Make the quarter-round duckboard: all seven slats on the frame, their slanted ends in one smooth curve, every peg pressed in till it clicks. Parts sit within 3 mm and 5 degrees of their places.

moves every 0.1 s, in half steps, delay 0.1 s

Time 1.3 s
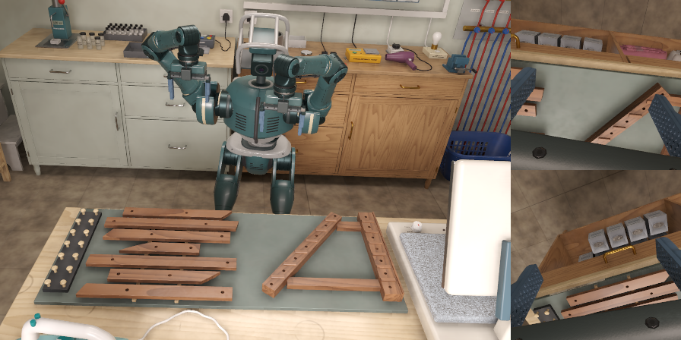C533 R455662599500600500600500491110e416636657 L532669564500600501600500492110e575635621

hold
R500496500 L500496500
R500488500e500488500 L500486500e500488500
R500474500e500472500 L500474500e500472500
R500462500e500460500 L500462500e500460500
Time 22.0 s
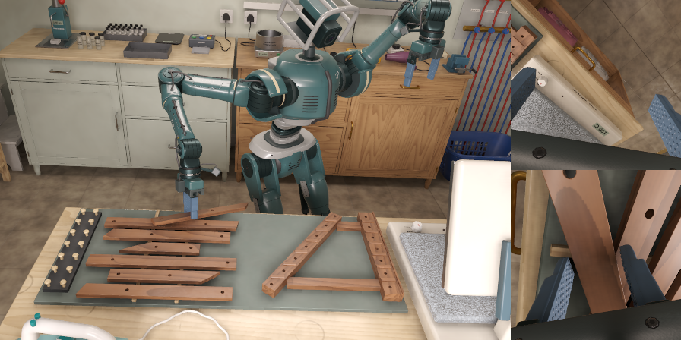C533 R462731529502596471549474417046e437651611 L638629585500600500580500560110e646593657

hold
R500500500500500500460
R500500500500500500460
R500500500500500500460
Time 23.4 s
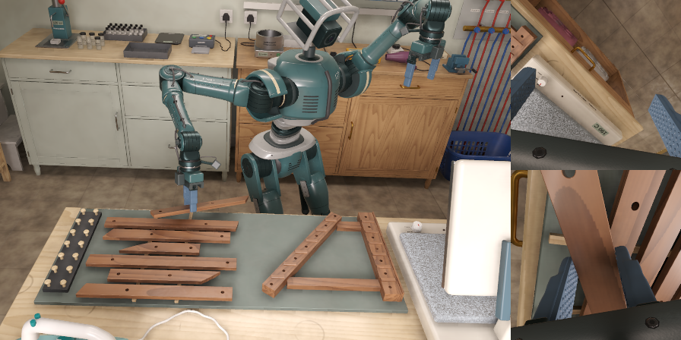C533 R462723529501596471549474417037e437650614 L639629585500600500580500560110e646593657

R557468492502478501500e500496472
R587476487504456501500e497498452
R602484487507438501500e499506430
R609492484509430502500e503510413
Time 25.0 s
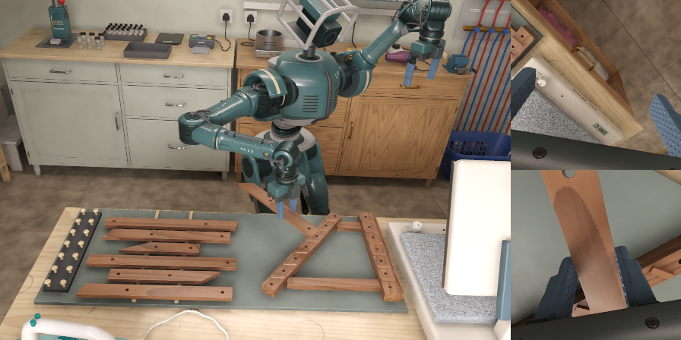C533 R541716517509600504575491566037e467661544 L638629585500600500580500560110e646593657

R603512482495428506500e606508446
R603516479495428506500
R600516480493430505500
R586518484493442502500
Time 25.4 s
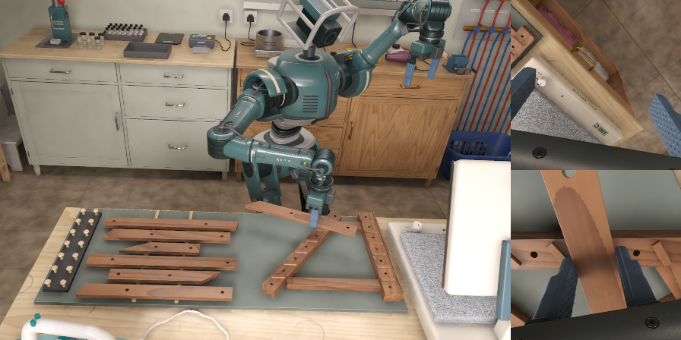C533 R563718513502600504531496595037e490664532 L638629585500600500580500560110e646593657

R570518486494456501500
R547514489497476500500
R531510494
R515504497
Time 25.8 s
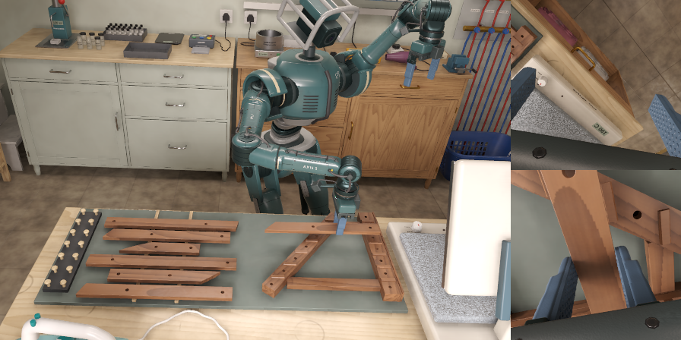C533 R578722510499600501498499600037e506666529 L639629585500600500580500560110e646593657

R506502499
hold
hold
hold
R502504501499500504500
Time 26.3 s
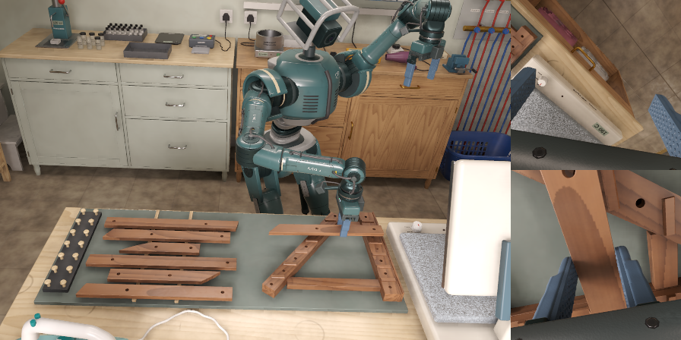C533 R580723510500600501498499600037e508666529 L639629585500600500580500560110e646593657

R503510502499502507500
R503516502
R500520503
R502516501
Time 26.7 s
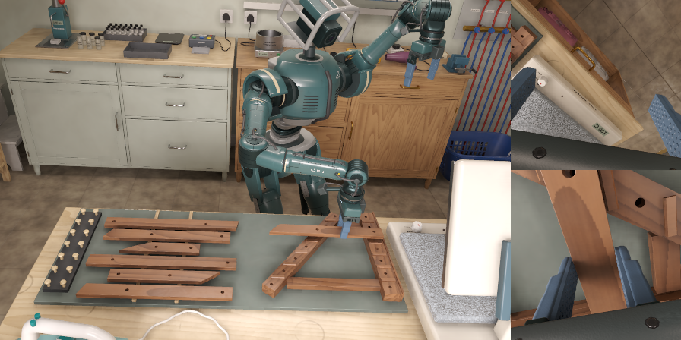C533 R581726510496600501499499600037e510667529 L639629585500600500580500560110e646593657

R503510500
R501506498
R500506500
hold
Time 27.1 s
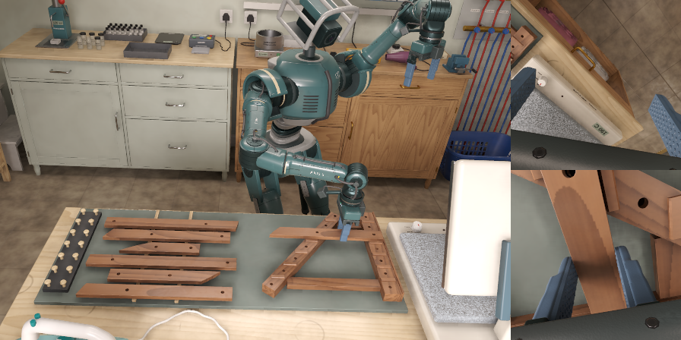C533 R581728510497600501499499600037e510668529 L639629585500600500580500560110e646593657

hold
hold
R500500500500500503510
hold
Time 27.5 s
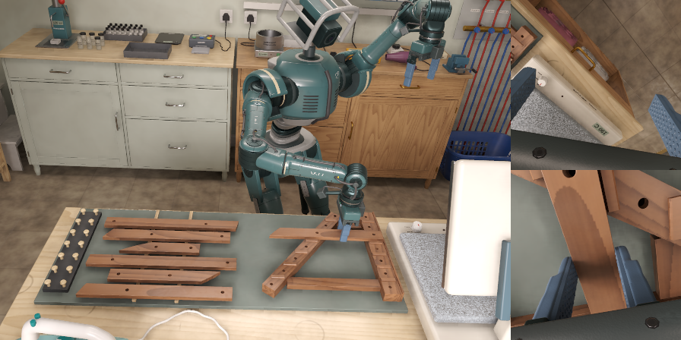C533 R581728510497600501499499600038e510668529 L639629585500600500580500560110e646593657

R500500500
hold
hold
R500490500
R500480500
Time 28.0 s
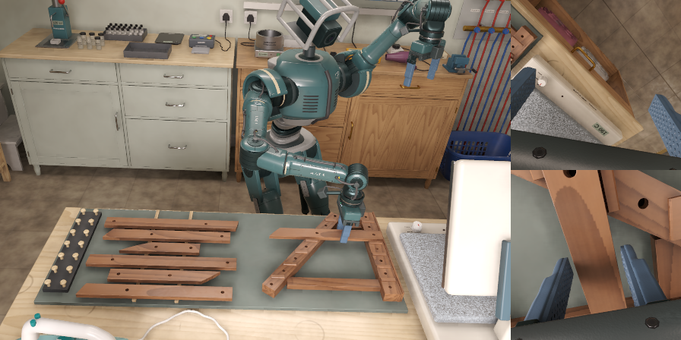C533 R581728510496600501499499600047e510668529 L639629585500600500580500560110e646593657

R500470500
R494466501498504499500
R470466502498520499500e470480499
R441472504500540500500e441480504
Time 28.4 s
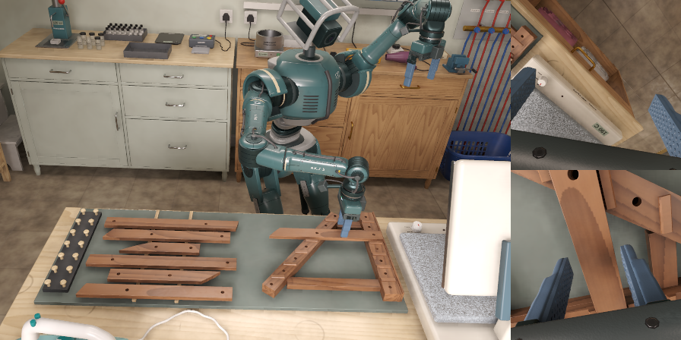C533 R580722510496600500501500600047e510666529 L639629585500600500580500560110e646593657

R414480506501558498500
R399488509501570498500
R391496508500574500500
R391500508500574500500
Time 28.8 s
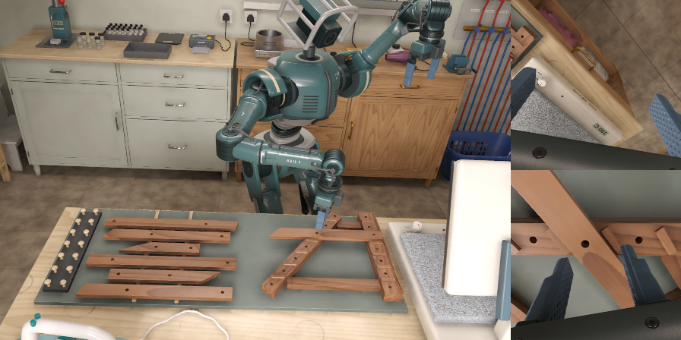C533 R561718512497600501544500590047e493663531 L638629585500600500580500560110e646593657

R393500507500574500500
R394500508500574500500
R394500508500574500500
R393500507500572500500
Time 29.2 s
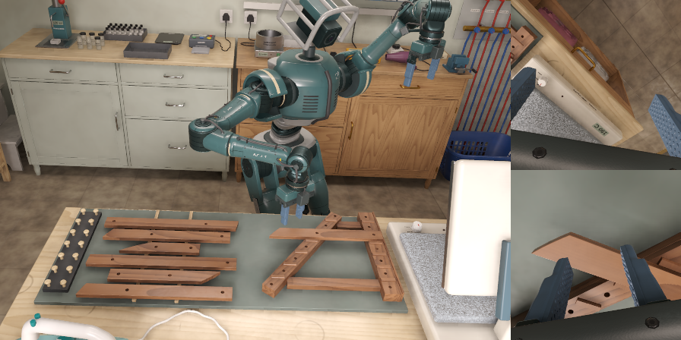C533 R539718514498600502584500554047e472662541 L638629585500600500580500560110e646593657

R393500507500572500500
R393500507500574500500
R393500507500574500500
R393500507500574500500
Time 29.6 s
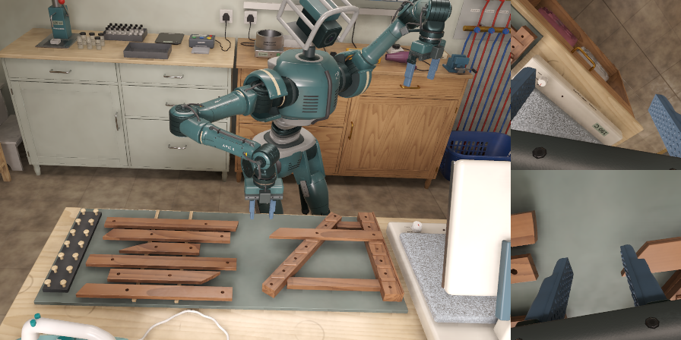C533 R516717515499600502600501503047e456658555 L639629585500600500580500560110e646593657

R393500507500574500500e453482572
R391500508502572501500e457490573
R393502507500572500500
R393506507499574502500
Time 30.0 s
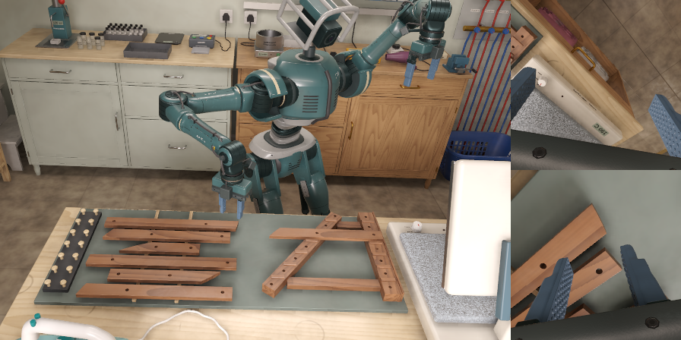C533 R493717517500600502587501451047e445655571 L638629585500600500580500560110e646593657

R391512506500574503500
R393516507499572502500
R393524507500572500500
R395530507500570500500e490498538
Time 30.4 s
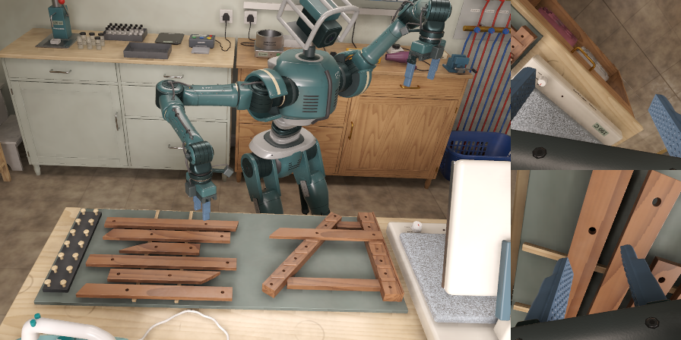C533 R470720518500600501549501413047e440652584 L639629585500600500580500560110e646593657

R409532505500560503500
R429528505500548503500
R451522504499534502500
R470514502499520502500
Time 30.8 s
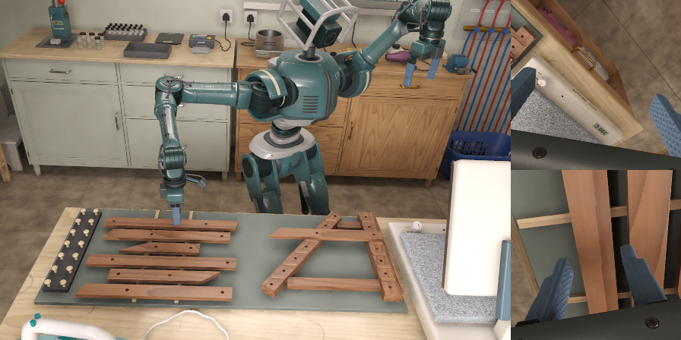C533 R452726520499600501510501400047e438651590 L638629585500600500580500560110e646594657

R484508500500510500500
R493502499500504500500
hold
hold
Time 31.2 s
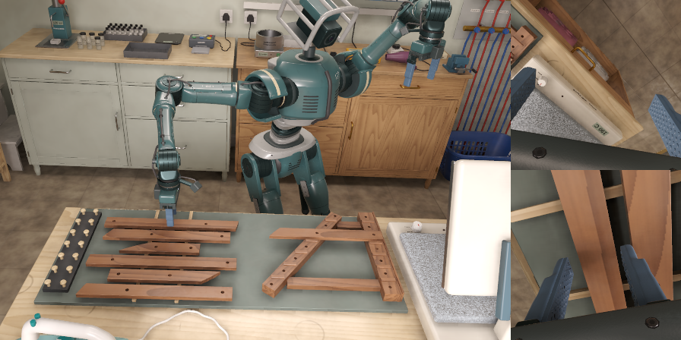C533 R449728520499600501502501400047e438651591 L639629585500600500580500560110e646593657

hold
R500508500
R500518500
R501522498
R501520498
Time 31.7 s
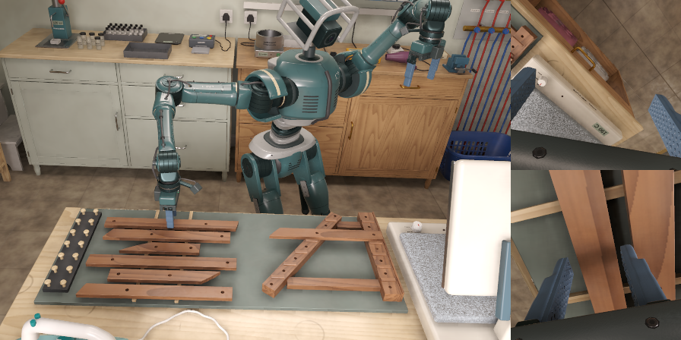C533 R449730520499600501503501400047e438651590 L639629585500600500580500560110e646593657

R500514500
R500508500
hold
hold
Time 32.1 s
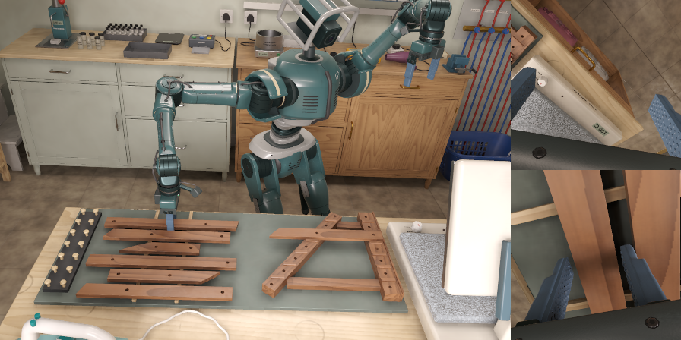C533 R449732520499600501503501400047e439651589 L639629585500600500580500560110e646593657

R500500500500500500460
R500500500500500500460
R500500500500500500460
R500500500500500500462
hold
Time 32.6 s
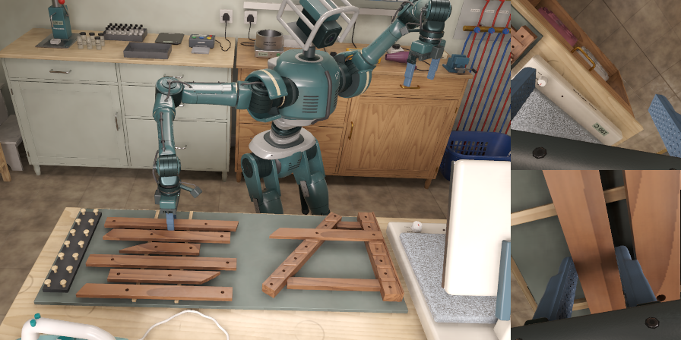C533 R449732520499600501503501400038e439651589 L639629585500600500580500560110e646593657

hold
R500488500
R500478500
R500466500
R503458500e498500509
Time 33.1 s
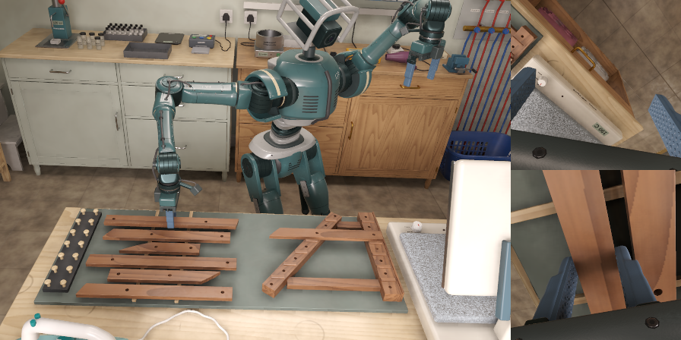C533 R449730520499600501503501400037e438651590 L638629585500600500580500560110e646593657

R519450495500496500500e499500504
R538446487500488500500e502500491
R560452479500464500500e505502474
R577466474500440500500e509506459
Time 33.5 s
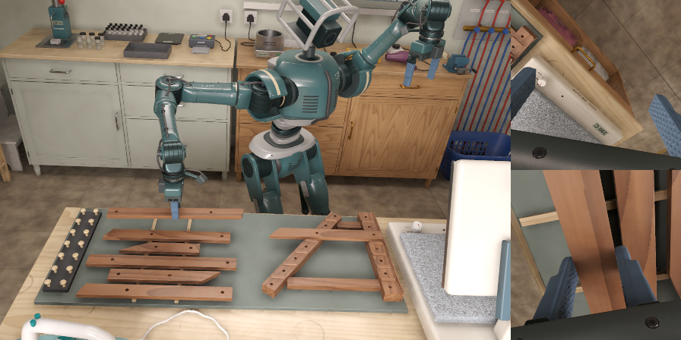C533 R454719518499600501509501400037e438651591 L638629585500600500580500560110e646593656

R585480470500428500500e513506452
R585490470501428498500e517510442
R585496470501428498500e519514444
R586498469500428500500
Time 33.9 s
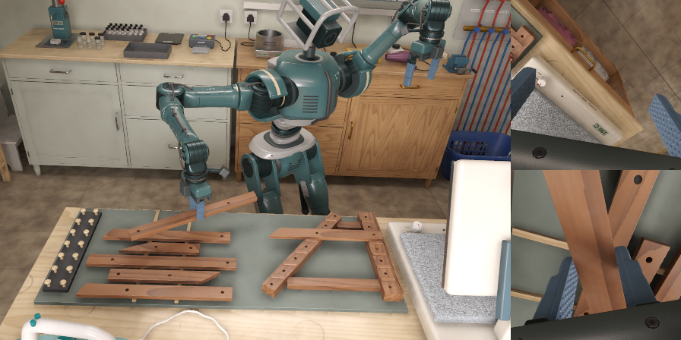C533 R472715511499600501558501418037e441652581 L639629585500600500580500560110e646593657

R586500469500428500500
R586498466500428500500
R583500466500428500500
R586500466498428499500
